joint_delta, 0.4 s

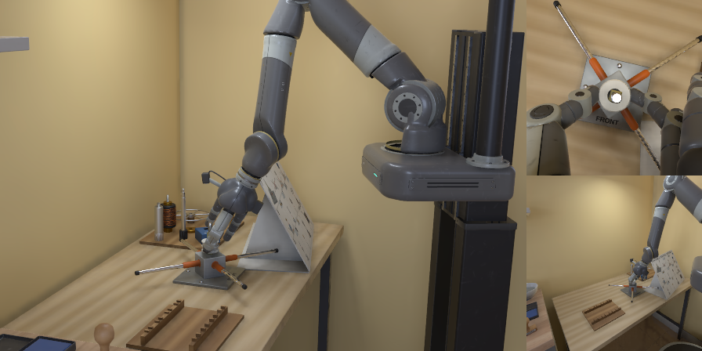R joints 32 42 21 136 31 -31 66, 529 -96 97, 47 -10 -88, -19 -98 1, 36, tips 0 -30 175, 30 107 171, 0 28 177, -30 97 176. Torso joints 787. Base. Camera 546 1617 656, -8 -97 -22, -100 8 2

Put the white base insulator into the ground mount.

R500517499494498487505485t500529489i500502499m500456479r500500500 B500500500
